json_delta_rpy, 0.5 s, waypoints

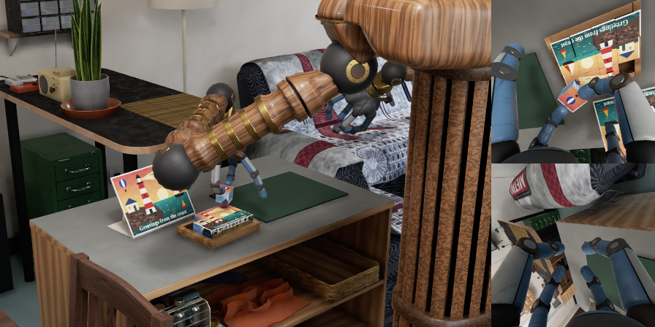R 721 -194 199, 67 23 -71, -61 71 -35, 50, tips 0 -35 179, 35 0 179, 0 35 178, -35 0 178. L 557 319 103, 4 -6 -100, -69 72 -7, 33, tips 0 25 163, 116 0 177, 0 -27 163, -118 0 176. Base. Camera -1192 1175 857, 84 -44 -33, -47 -88 0

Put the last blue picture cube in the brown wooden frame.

{"right": {"position": {"x": 0.0, "y": 0.2, "z": 0.1}, "thumb": {"thumb_x": 0.0, "thumb_y": 0.5, "thumb_z": -0.5}, "index": {"index_x": -0.2, "index_y": 0.0, "index_z": -0.2}, "middle": {"middle_x": 0.0, "middle_y": -0.2, "middle_z": -0.3}, "ring": {"ring_x": 0.2, "ring_y": 0.0, "ring_z": -0.2}}, "left": {"position": {"x": -26.2, "y": 101.6, "z": -0.6}, "rotation": {"roll": -3.2, "pitch": 6.4, "yaw": 50.9}, "grip": 0.09, "thumb": {"thumb_x": 0.0, "thumb_y": -5.2, "thumb_z": -3.3}, "index": {"index_x": -0.1, "index_y": 0.0, "index_z": 0.1}, "middle": {"middle_x": 0.0, "middle_y": 8.7, "middle_z": -5.1}, "ring": {"ring_x": 0.2, "ring_y": 0.0, "ring_z": 0.1}}, "base": {"forward": 0.1, "left": -0.1, "turn_left": 0.0}}
